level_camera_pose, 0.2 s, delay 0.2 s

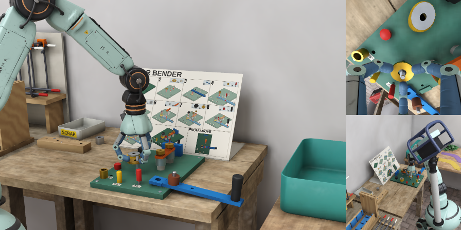R -116 529 1426, 0 100 -1, 100 0 -2, 40, tips 0 -31 133, 23 13 132, -23 13 132. Base. Camera 570, -1 26 96, 100 2 0
R471632607500600499600500498040t500500500i500500500m500500500 B500500500

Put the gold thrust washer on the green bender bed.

R471638607500600499600500498025t500508496i488494494m511494494
